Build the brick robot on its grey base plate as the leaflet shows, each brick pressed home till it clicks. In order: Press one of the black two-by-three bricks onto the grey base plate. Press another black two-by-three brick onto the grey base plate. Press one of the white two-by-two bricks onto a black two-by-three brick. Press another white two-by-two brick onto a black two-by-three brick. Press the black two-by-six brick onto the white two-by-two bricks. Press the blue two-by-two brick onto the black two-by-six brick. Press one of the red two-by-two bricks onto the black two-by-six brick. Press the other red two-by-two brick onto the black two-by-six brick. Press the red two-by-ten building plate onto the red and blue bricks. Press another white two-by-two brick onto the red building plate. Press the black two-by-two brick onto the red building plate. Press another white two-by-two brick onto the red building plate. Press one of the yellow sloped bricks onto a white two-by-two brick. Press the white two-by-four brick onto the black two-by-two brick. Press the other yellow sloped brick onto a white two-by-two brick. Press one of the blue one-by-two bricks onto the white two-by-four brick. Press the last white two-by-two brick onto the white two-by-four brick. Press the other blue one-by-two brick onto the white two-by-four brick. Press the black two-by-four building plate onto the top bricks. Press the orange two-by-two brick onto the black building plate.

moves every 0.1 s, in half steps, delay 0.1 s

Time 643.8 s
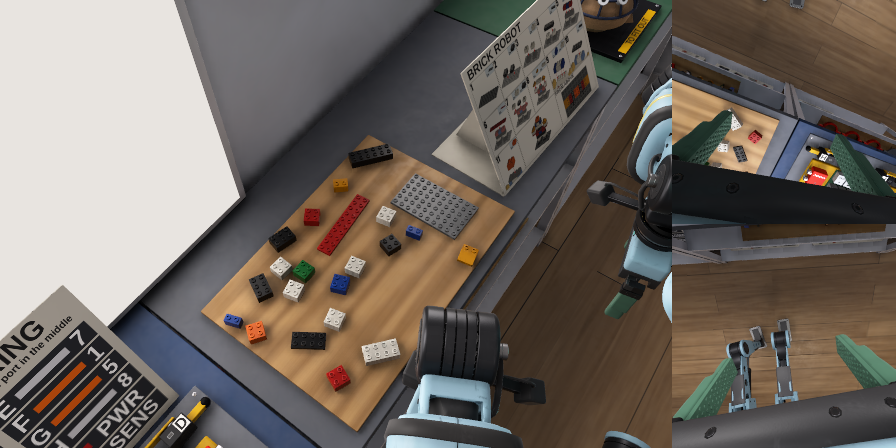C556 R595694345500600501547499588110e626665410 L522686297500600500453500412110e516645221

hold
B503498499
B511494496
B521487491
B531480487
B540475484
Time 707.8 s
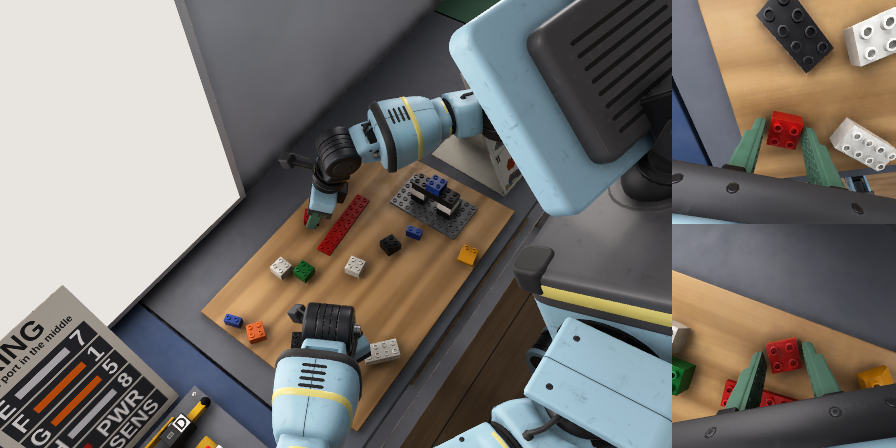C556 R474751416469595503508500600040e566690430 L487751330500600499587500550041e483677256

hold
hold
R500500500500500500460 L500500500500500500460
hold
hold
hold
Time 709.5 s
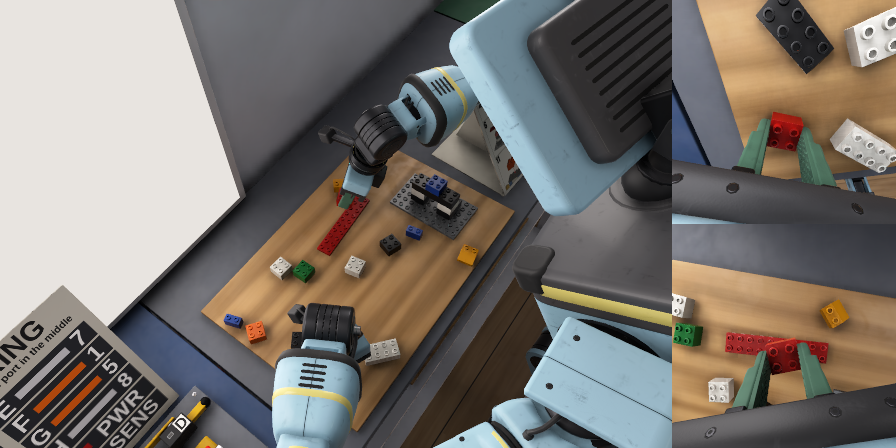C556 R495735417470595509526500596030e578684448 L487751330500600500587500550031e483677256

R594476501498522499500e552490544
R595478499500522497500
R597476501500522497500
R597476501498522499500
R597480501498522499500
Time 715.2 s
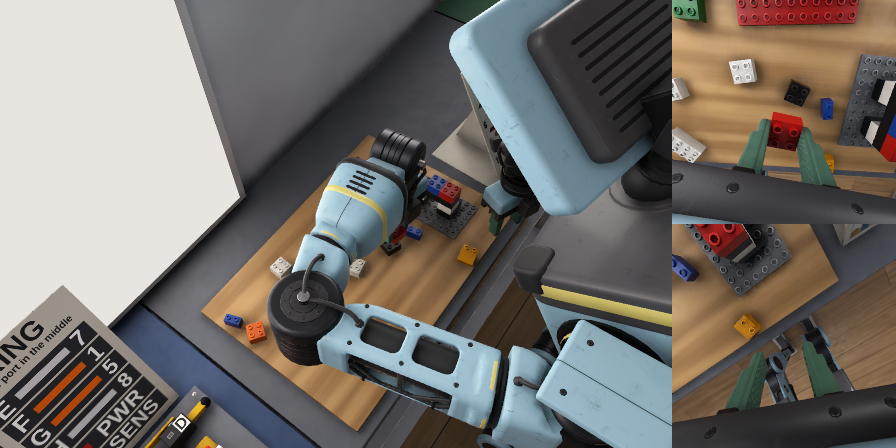C556 R567731394500600500586500551040e599683464 L516728394501600499572500570031e483670325

L541484590502490501500
L541486587502490501500
L539492583502492501500
L535498577503492500500
L526506556503494500500
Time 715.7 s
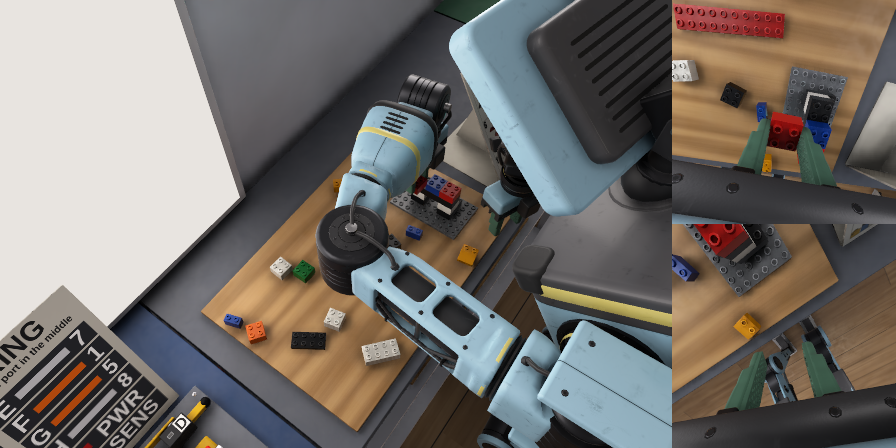C556 R567731394500600500586500551040e599683464 L528724419500600499565500576031e498669348

R500500500 L516514537502496501500
L507518519
L504514508500498500500
L500508503
hold
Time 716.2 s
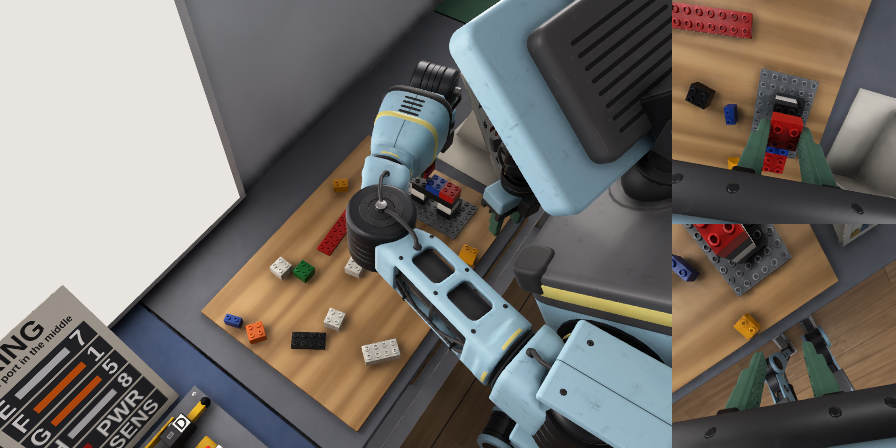C556 R567731394500600500586500551040e599683464 L532727428500600500562500579031e507671356

hold
hold
L498506499
L498512499501500498500
L500518500
L500522500
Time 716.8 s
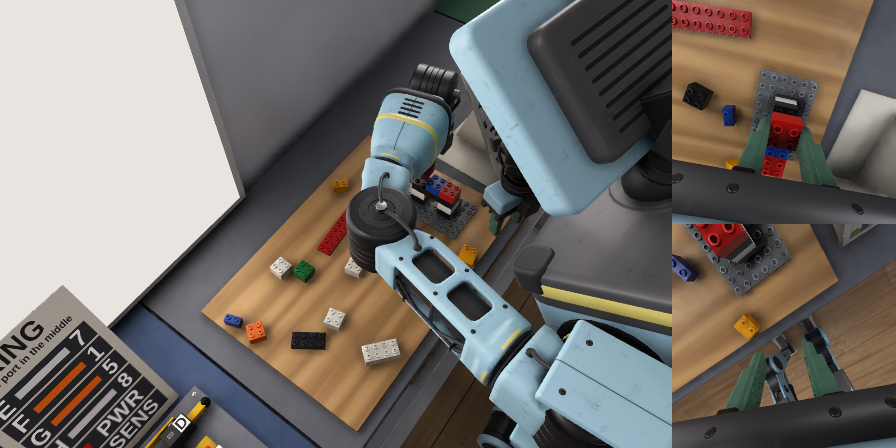C556 R567731394500600500586500551040e599683464 L532729428501600500562499579031e506672355

L500520500
L501516498
L501512498
L500510500
L500512500
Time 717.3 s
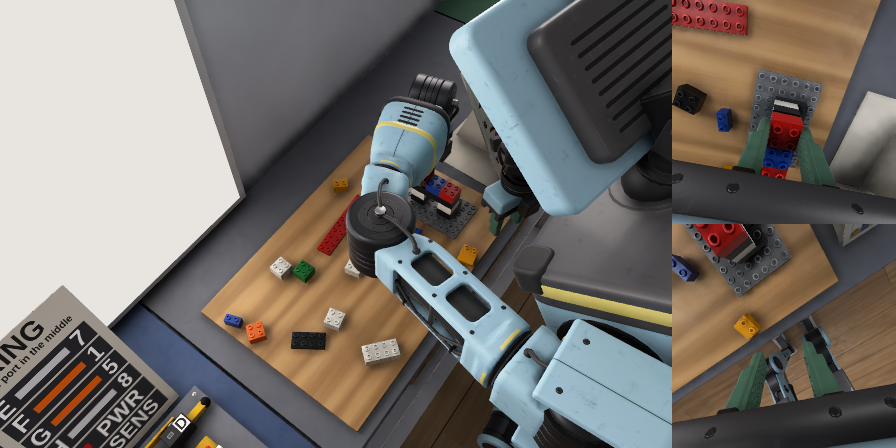C556 R567731394500600500586500551040e599683464 L532734428501600500562499579031e507674355

L500514500
L500520500
L500522500
L500522500
L500520500
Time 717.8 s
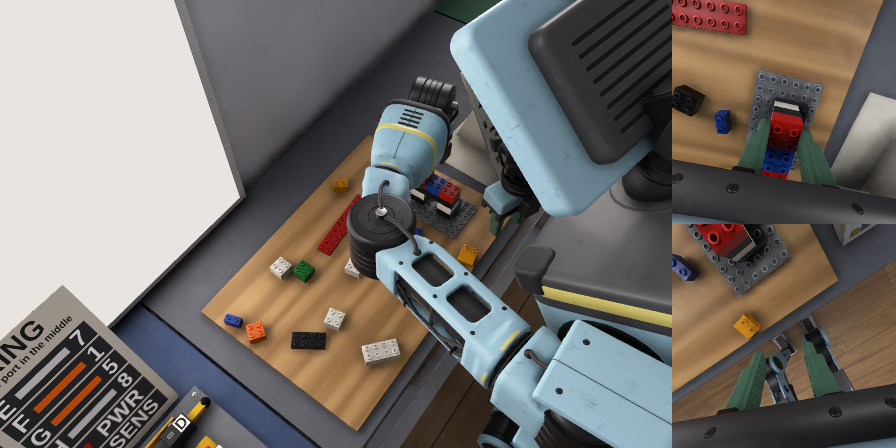C556 R567731394500600501586500551040e599683464 L532735428501600501562499579031e507675355

L500508500
L500498500
L500496500
hold
hold
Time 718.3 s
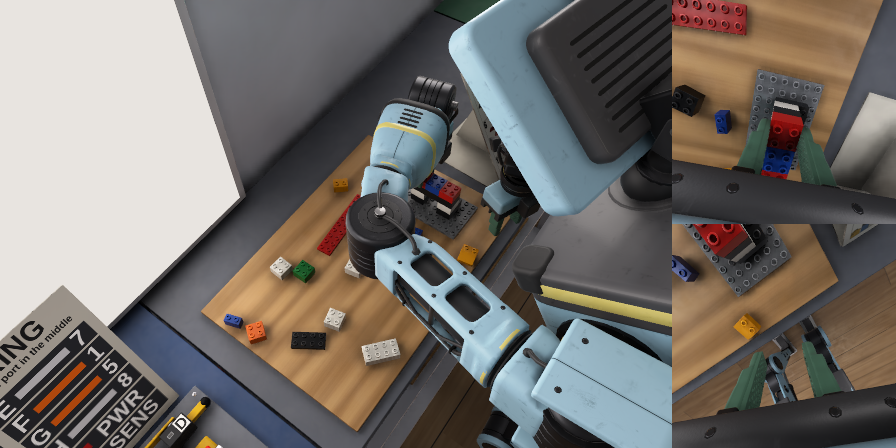C556 R567731394500600500586500551040e599683464 L532735428501600500562499579031e507675355

hold
hold
L500502500500502500510
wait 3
L500498500
L500486500
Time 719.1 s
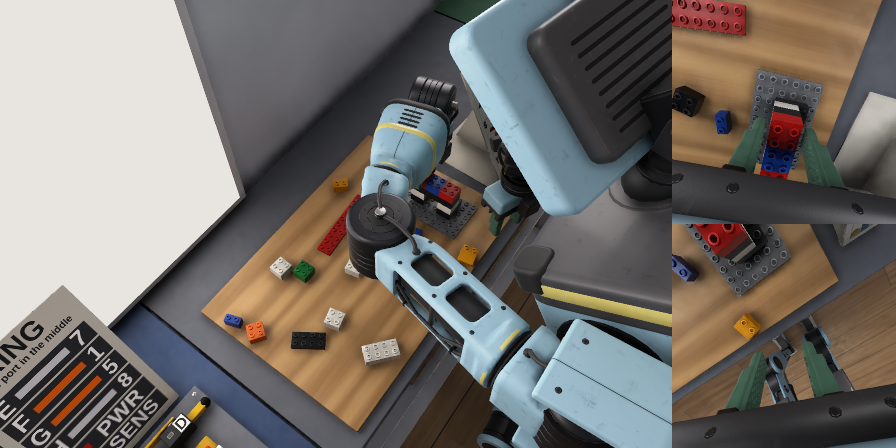C556 R567731394500600500586500551040e599683464 L532735428501600501563499578041e507675355

L500468500
L495446493500508500500
L489432482498518499500
L473428464498526499500
R497500500500502500500 L460434445500532500500
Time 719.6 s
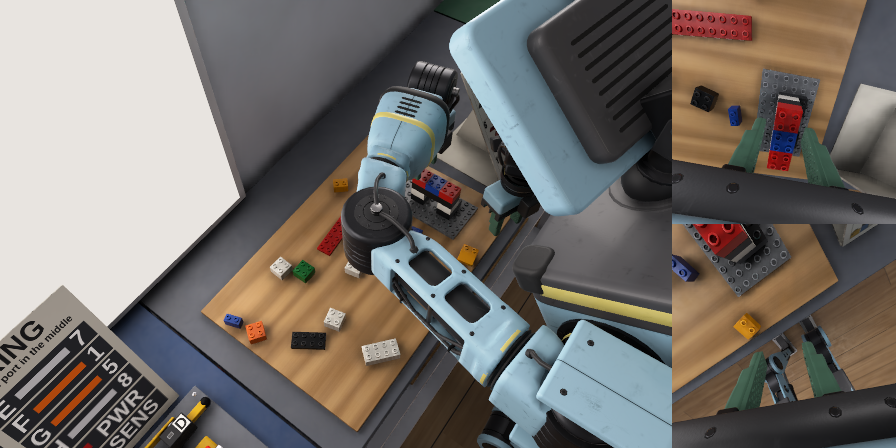C556 R567731394500600500586500551040e599683464 L531724426501600500568499574041e504669354

R487502502500506500500 L447454426500534500500
R475504505500510500500 L441478418498534499500
R457508511500516500500 L438494416498534499500
R442512516500524500500 L436502412498534499500
R429514519500530500500 L437504410498534499500
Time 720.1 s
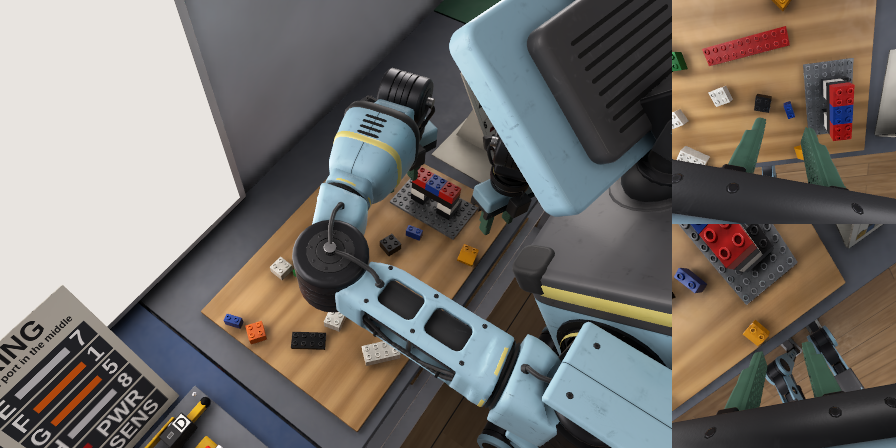C556 R562732396500600500590500544040e598684463 L517713406501600501587499549041e488664335

R419516521500534500500 L438504413500532500500e458502407
R414516521500536500500 L436506412499534502500e465496405
R414516521500536500500 L436504412497534500500
R414516521500536500500e464498477 L438502413498534499500
R414518521502536501500 L438504413500534500500
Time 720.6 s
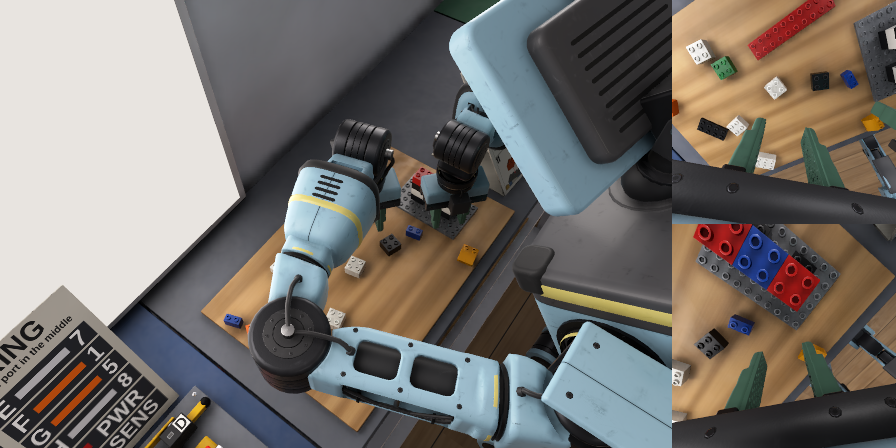C556 R540736401501600500599499514040e591686458 L499714382500600500598500518041e477665308

R417516521500536503500 L438506413500532500500
R417516521500536503500 L438506413500532500500
R414516521500536500500 L442508420498532499500
R414516521500534500500 L450510429498528499500
R414516521502534501500 L463514448500520500500
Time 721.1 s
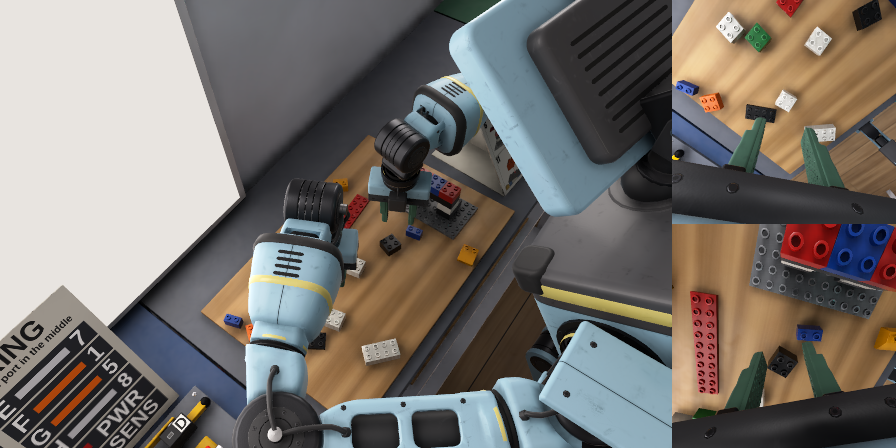C556 R516741406501600500598499479040e580687449 L483716358500600500599500487041e476667282

R417516521502534501500e456494450 L478516468500514500500
R426514519500530503500 L490510487
R439510516500526503500
R456508512502520501500
R468504507502512501500
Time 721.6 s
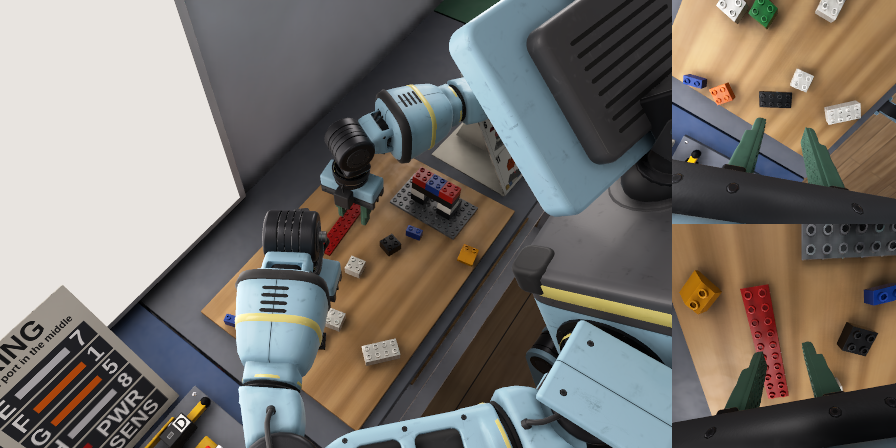C556 R494745412501600499586499449040e566687433 L477719350501600500597499475041e477669273

R482502503502506501500 L500500500
hold
hold
R502510501
R500522500
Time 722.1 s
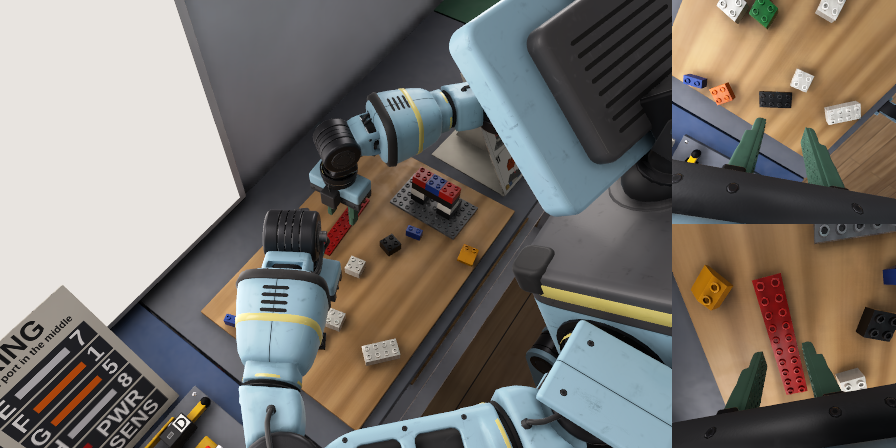C556 R490746412500600500584500446040e565687431 L477719350500600500597500476041e477669273

R500528500
R500528500
R500524500
R500516500
R500508500
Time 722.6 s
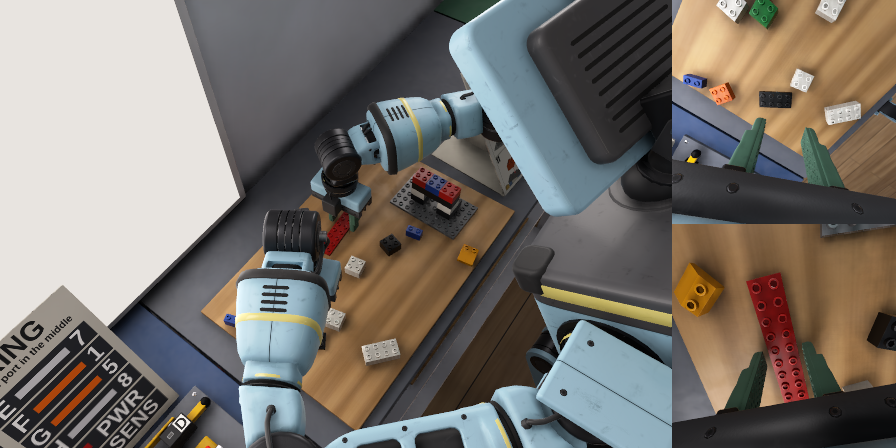C556 R490752412500600500584500446040e565690430 L477719350500600500597500476041e477669273

hold
hold
hold
R500500500500500500460
hold
hold
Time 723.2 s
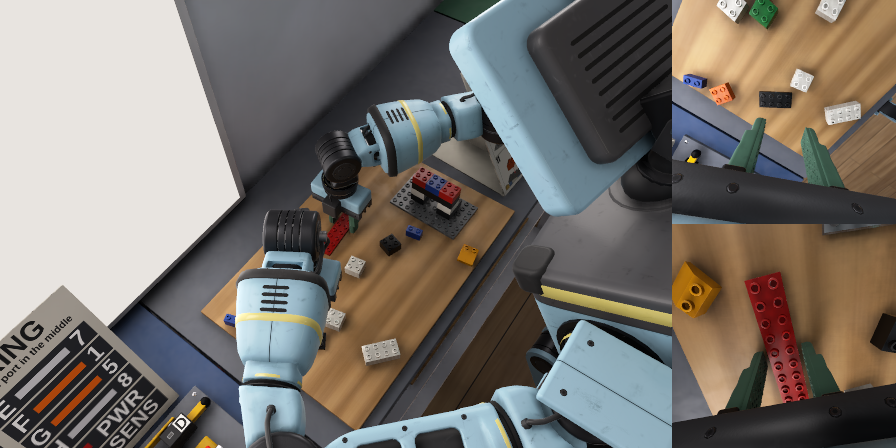C556 R490753412500600500584500446032e565690429 L477719350500600500597500476041e477669273

hold
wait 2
R506492502500494500500
R514480502500488500500
R523468504500482500500
R531458503500476500500e522478542
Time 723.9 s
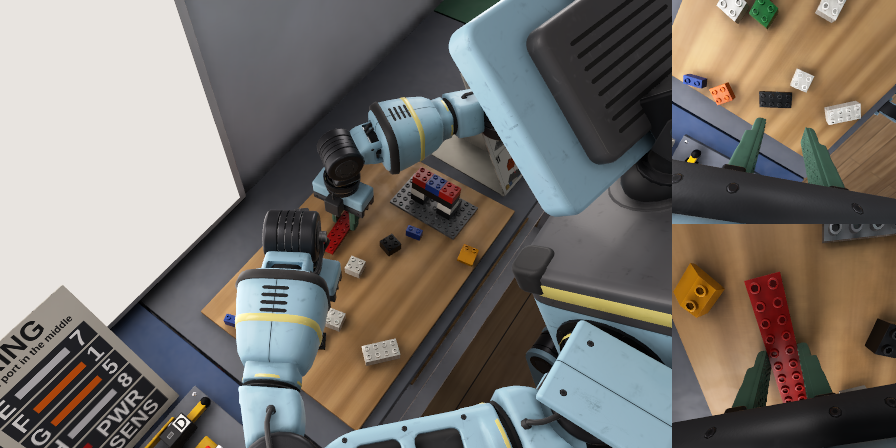C556 R492751413500600500586500450031e566690432 L477719350500600500597500476041e477669273

R539446504498470499500e525470548
R544440503498466499500
R546438505498464499500
R547436506500462500500
R547438506500464500500
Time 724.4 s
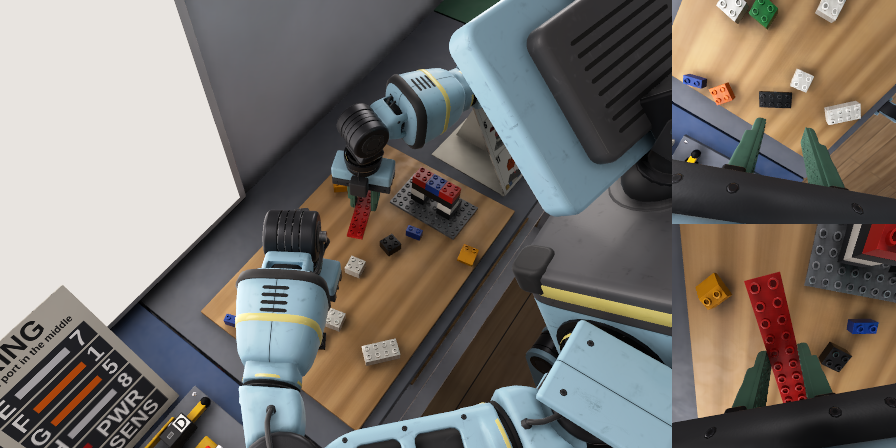C556 R504735414500600500598500480031e576682447 L477719350501600500597499476041e477669273

R547438506498464499500
R546438505500464497500
R547438503500462497500e526464528
R547438503498464499500
R547438506500464500500
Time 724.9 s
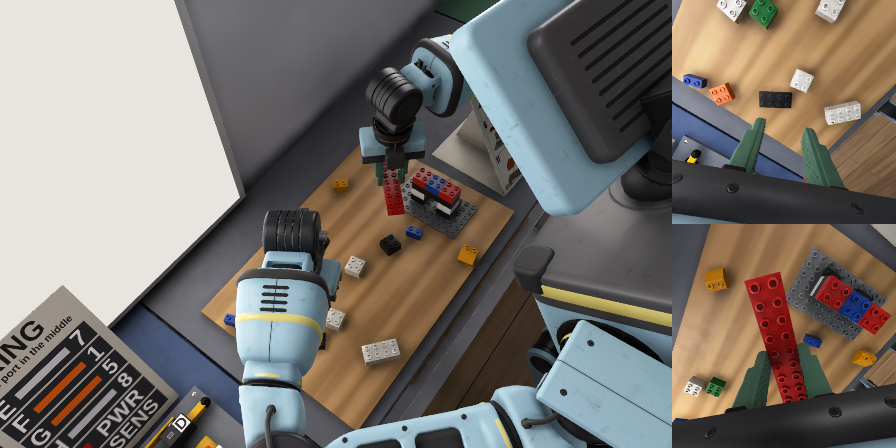C556 R516720415500600500599500512031e582675454 L477719350501600500597499476041e477669273

R550440506500464500500e533464526
R553450506500462500500e538452527
R553482506500462497500e539472525
R550520506500464497500
R533552504500464500500
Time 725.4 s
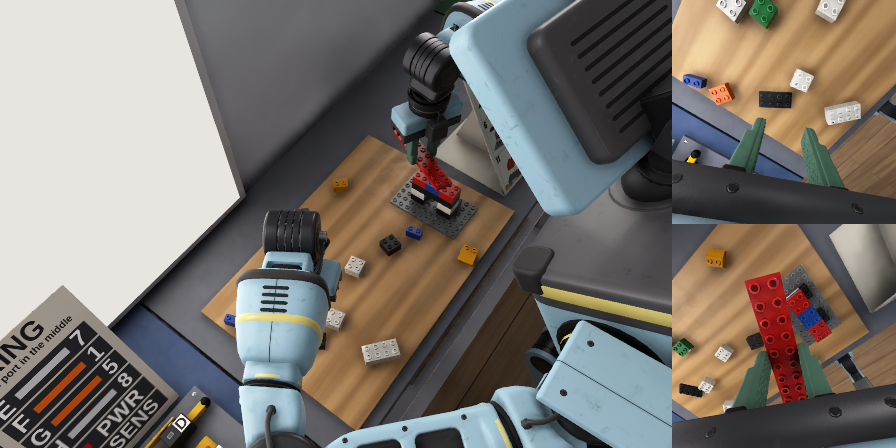C556 R530707417500600500589500546031e592666462 L477719350501600500597499476041e477669273

R513570503500466500500
R503572500500466500500
R500566500500470500500
R500550500500478500500
R500534500500484500500
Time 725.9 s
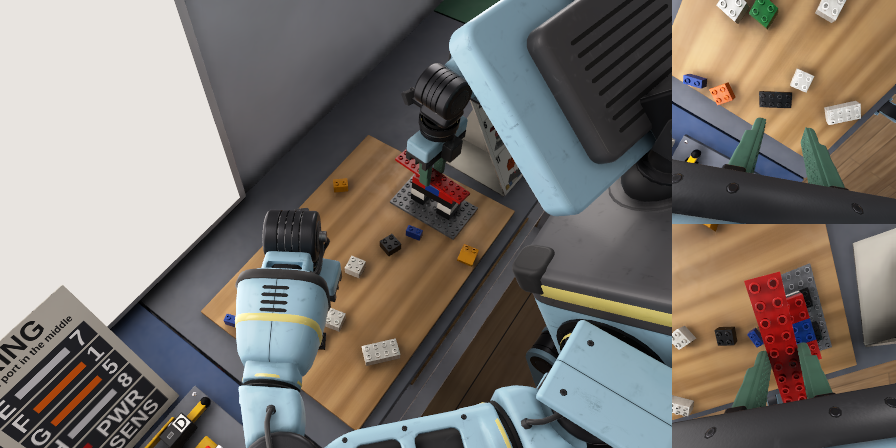C556 R535724418500600500569500572031e596676464 L477719350500600500597500476041e477669273

R500522500500490500500
R500514500500494500500
hold
R500502500
hold
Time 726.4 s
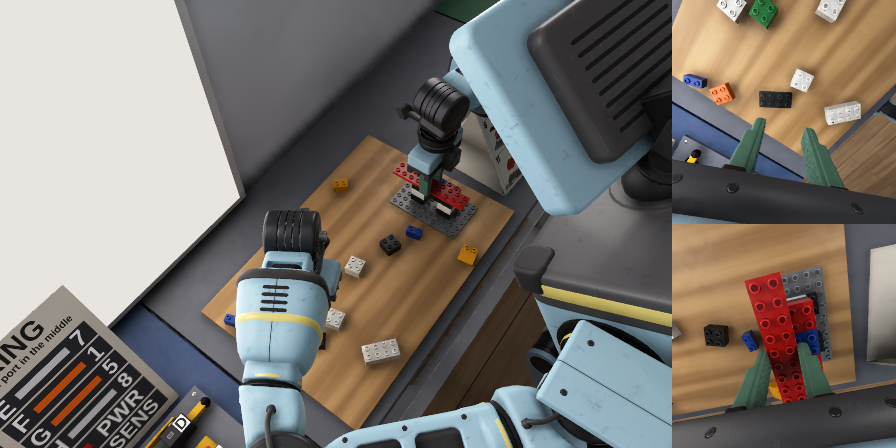C556 R535730418500600500562500578031e597679464 L477719350500600500597500476041e477669273

R500500500
R502500501
R509500511
R517502523e519490511
R519502524502502501500e524492512
R514502517
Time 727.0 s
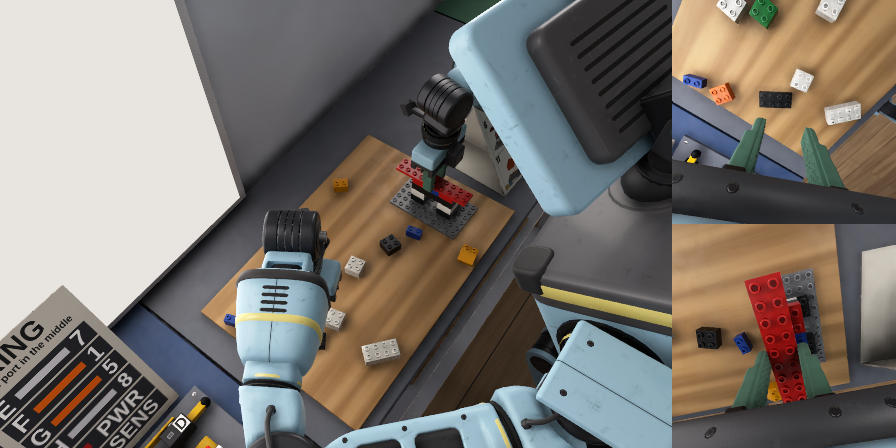C556 R538730422500600500563500578031e601678466 L477719350501600500597499476041e477669273

R508506509500500500500
R503510503
R500508500
R500508500
R500514500
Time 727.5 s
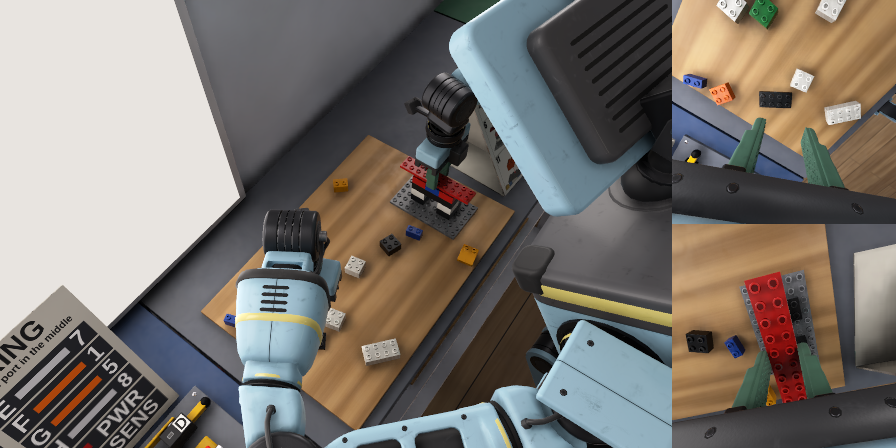C556 R539732423500600500563500578031e602679466 L477719350500600500597500476041e477669273

R500520500
R500530500
R500538500
R500536500
R500530500 L497502503500502500500
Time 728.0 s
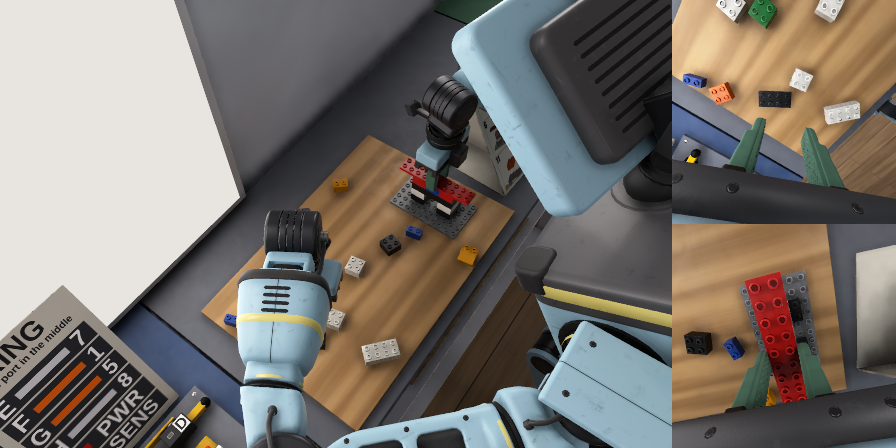C556 R539733423499600501563500578031e602680466 L477718350500600500597500476041e477669273

R500514500500500497500
R500498500 L497502503500500500500
R500494500
L500498500
hold
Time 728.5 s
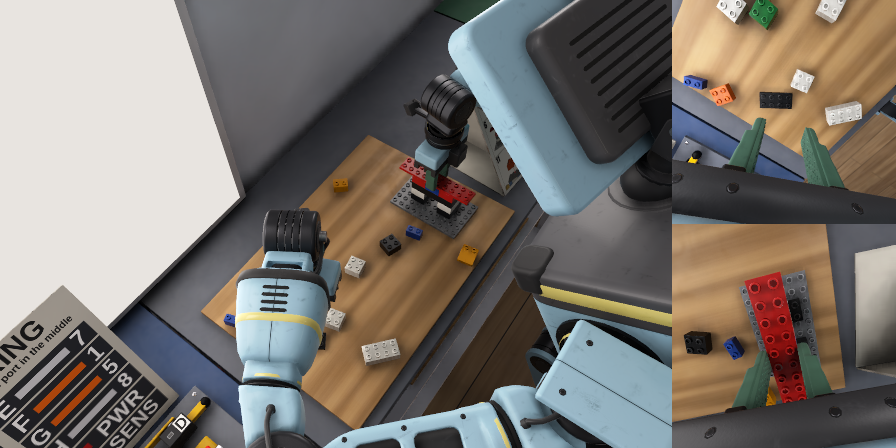C556 R538732423500600501563499578031e602679466 L477719350500600500597500475041e477669273

hold
hold
R500502500
R500504500500500500510
hold
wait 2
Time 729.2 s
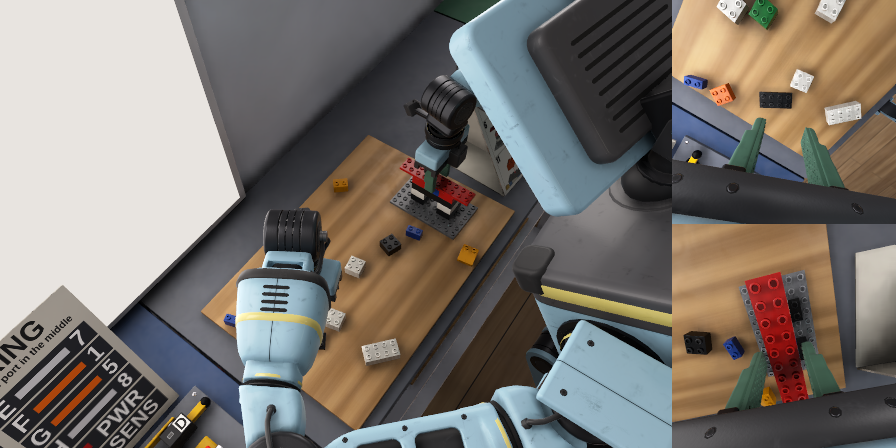C556 R538733423500600501563499578041e602680466 L477719350500600500597500475041e477669273

R500498500 L500502500
R499486502 L503510503500502500500
R496472507 L508522506500504500500
R485460524500504500500 L514538512500508500500
R472452542500510500500e496468502 L518552516500510500500e497514516
R458448559500514500500e488464498 L522566521500512500500
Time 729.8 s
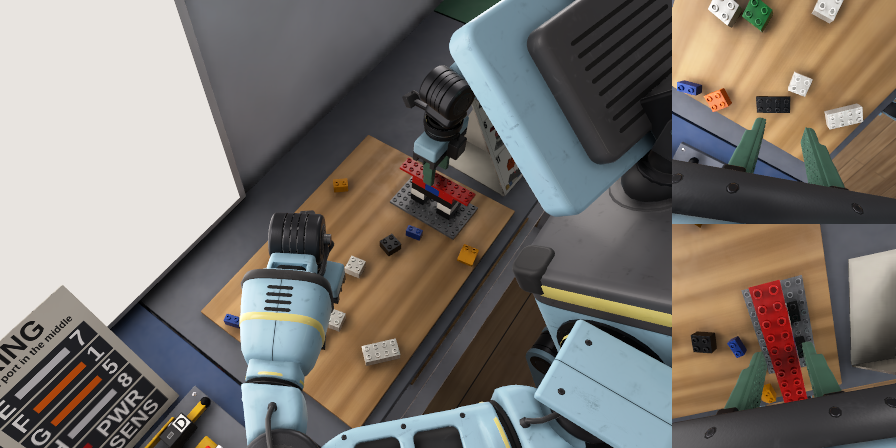C556 R537727425500600501564499577041e602677466 L479723352500600500596500472041e477671275

R448452571500516500500 L523570522500514500500
R445456577500516500500 L523566519500512500500
R444458578500516500500 L518554516500510500500
R443458580500518500500 L514540512500508500500
R444462578500516500500 L509526508
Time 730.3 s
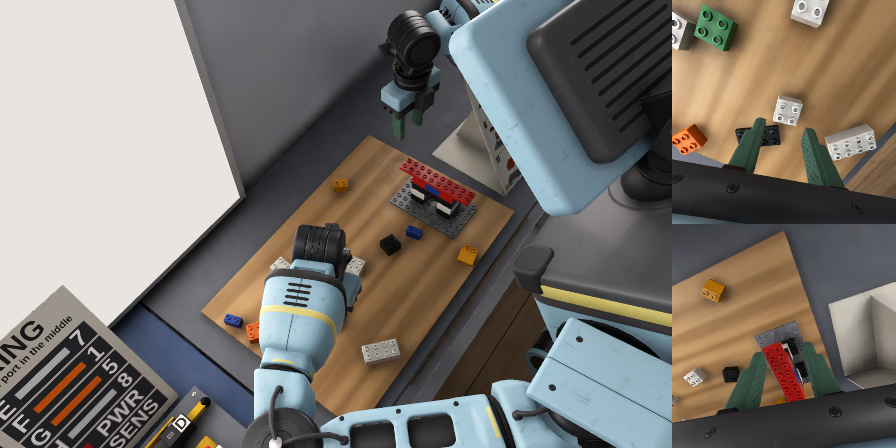C556 R523714444501600500574499567041e596669464 L484741357500600499592500461041e476678281

R448466574502514501500 L505514504502502501500
R454474566502514501500e456476471
R466486550502510501500e468480476
R476500535502506501500
R487504518502504501500
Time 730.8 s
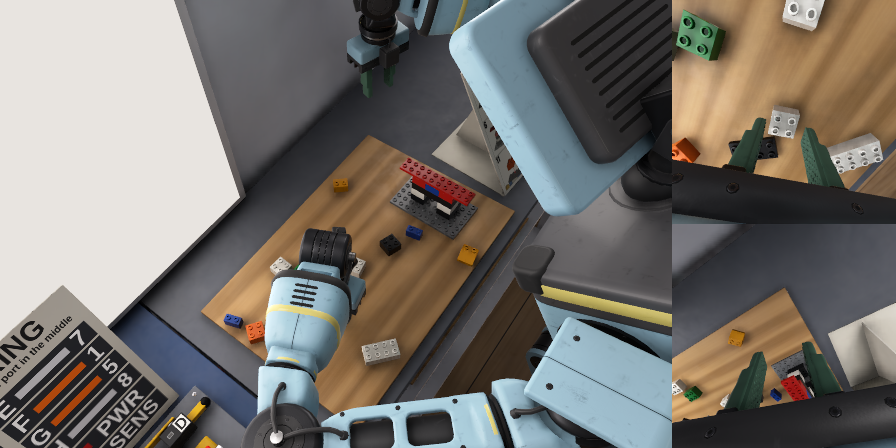C556 R510706463501600499583500556041e585663457 L486745358500600500591500459041e477680283

hold
hold
hold
L500508500
L500518500
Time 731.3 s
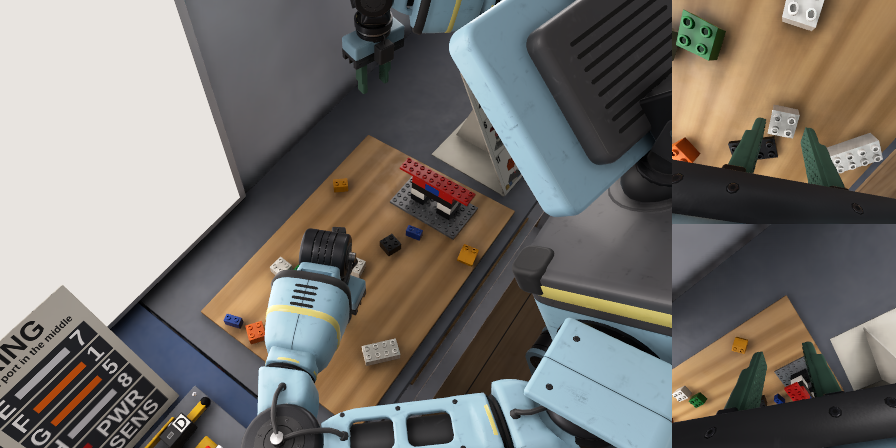C556 R508706465500600500584500555041e584663456 L486745358500600500591500459041e477680283

L500524500
L500524500
L500520500500498500500
L500514500
hold
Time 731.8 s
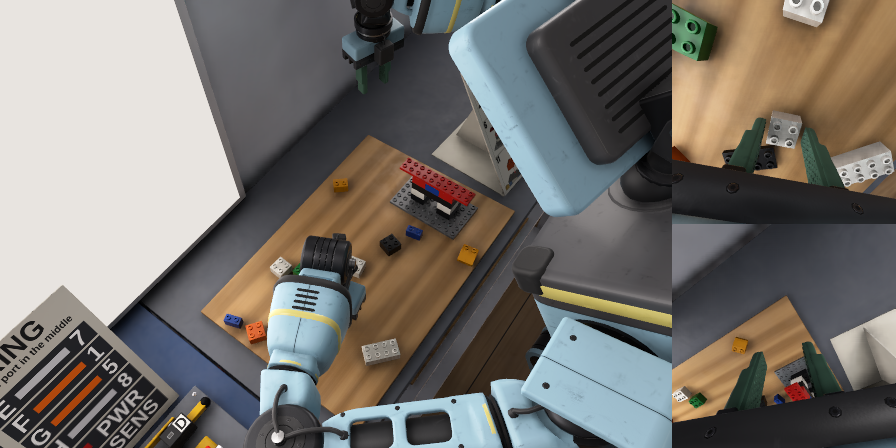C556 R508706465500600500584500555041e584663456 L485750358500600500592500460041e477683283

L500502500
hold
hold
L500500500500500500460
hold
hold
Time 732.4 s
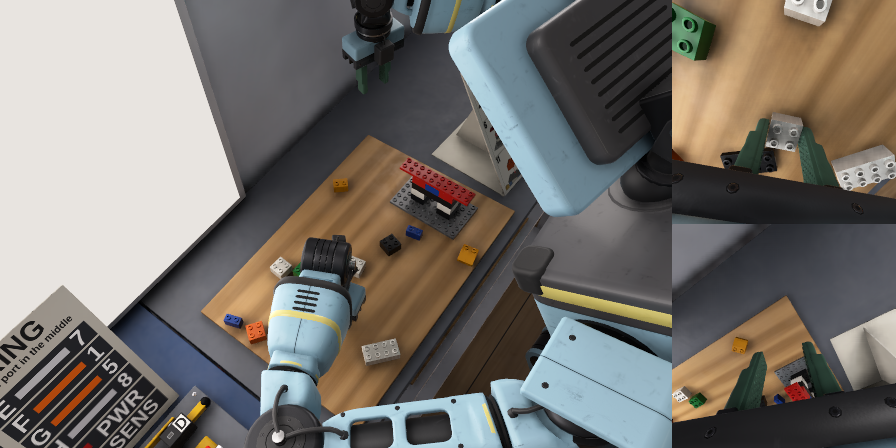C556 R508706465500600500584500555041e584663456 L485751358500600500592500460031e477683283

hold
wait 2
L511496509500502500500
L521490518
L535482530500504500500
L547476540500506500500e498490548
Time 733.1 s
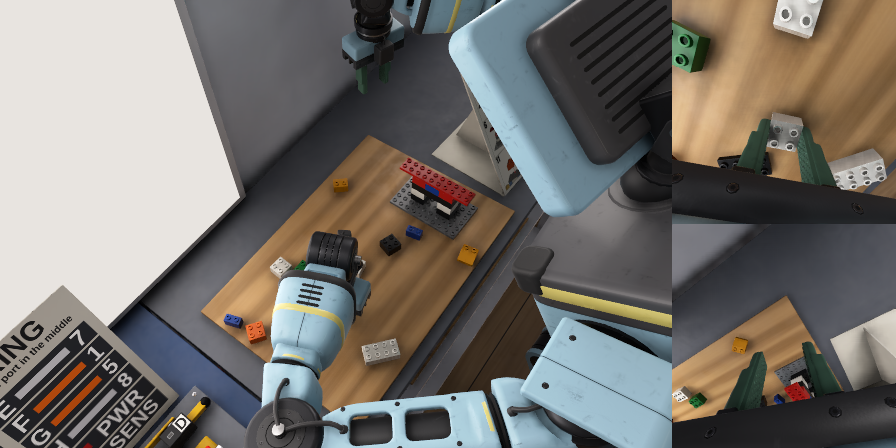C556 R508706465500600500584500555041e584663456 L489749361500600500591500459031e477683285

L559470551500506500500e499488562
L568466555500508500500e503490571
L571466558500508500500e508492577
L570466560501508498500e512490578
L570466560500508497500
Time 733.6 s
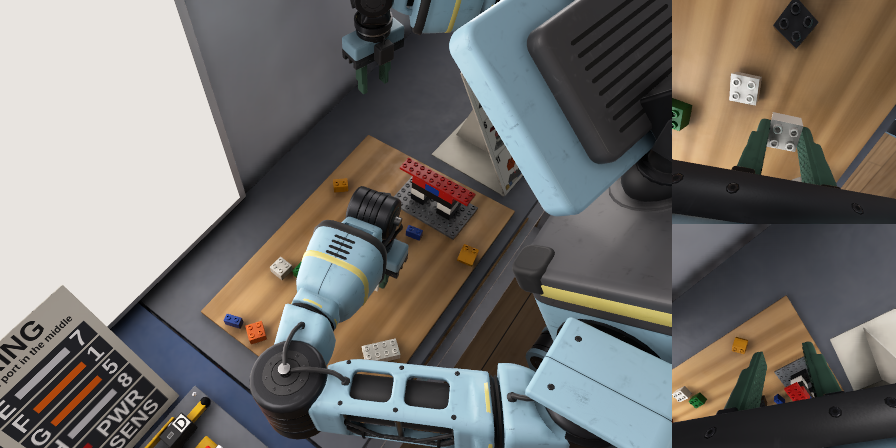C556 R508706465500600500584500555041e584663456 L508740377500600500588500452031e478680307

L570464560500508500500
L570466560500508500500
L571466558500508500500
L571466558501508498500
L569466558502508501500
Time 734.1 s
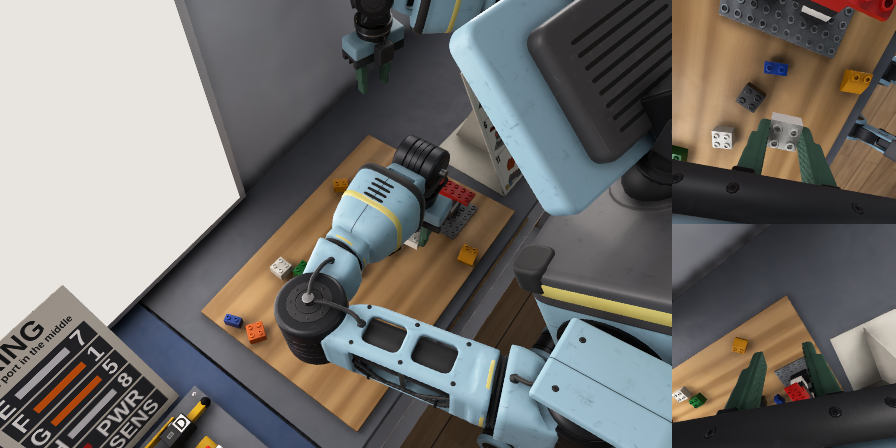C556 R508706465500600500584500555041e584663456 L528730394500600500584500445031e486677329

L569468558502508501500
L570468560500508500500
L567474557500508500500
L562484550501506498500
L547496537501504498500
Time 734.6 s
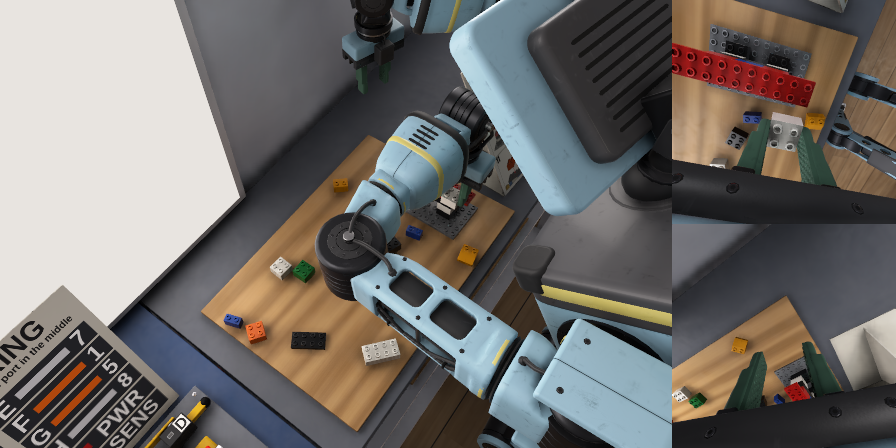C556 R508706465500600500584500555041e584663456 L545723408500600500580500440031e497673346

L530506526502504501500
L517512514
L506514505
L502508501
hold
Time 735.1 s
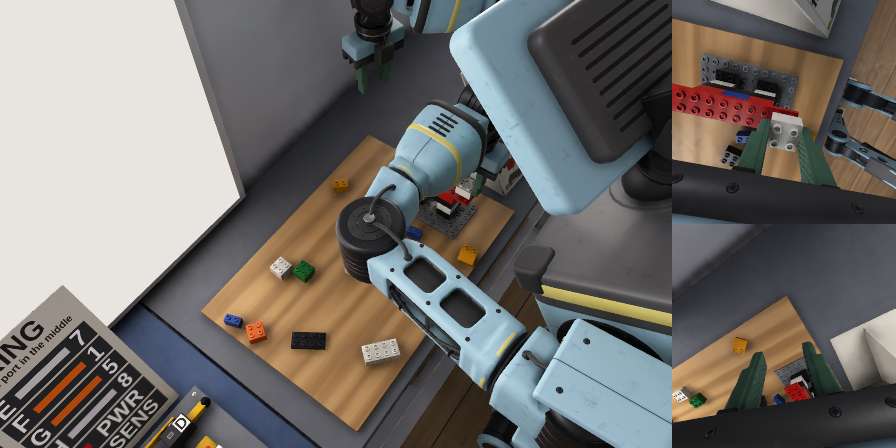C556 R508706465500600500584500555041e584663456 L551725413500600500578500438031e504674353

L500500500
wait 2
L498504499498502499500
L497506500
L497508500
L500510500
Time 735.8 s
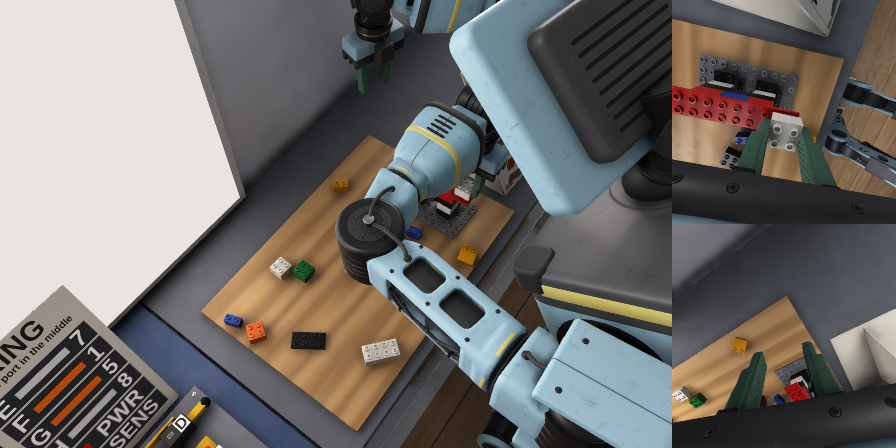C556 R508706465500600500584500555041e584663456 L550726413500600499578499437031e503674352

L500508500
L500508500
L500510500
L500514500
L500520500
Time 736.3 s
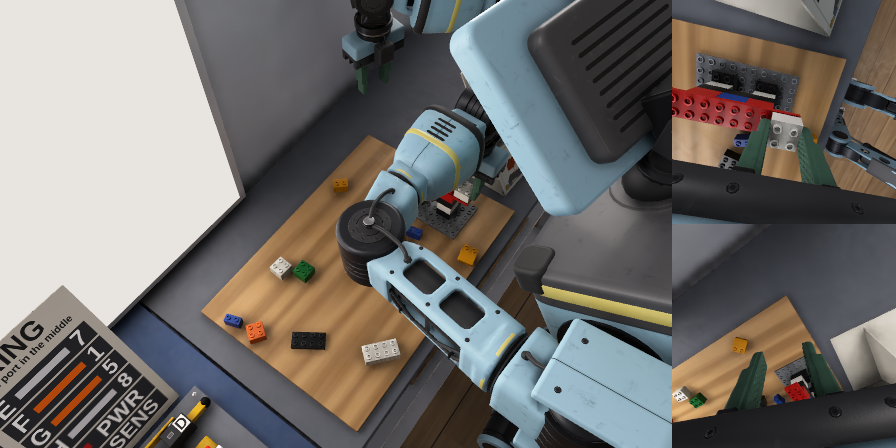C556 R508706465500600500584500555041e584663456 L550728413500600500578500437031e503675352

L500522500
L500520500500500500500
L500518500
L500508500
L500496500
L500494500
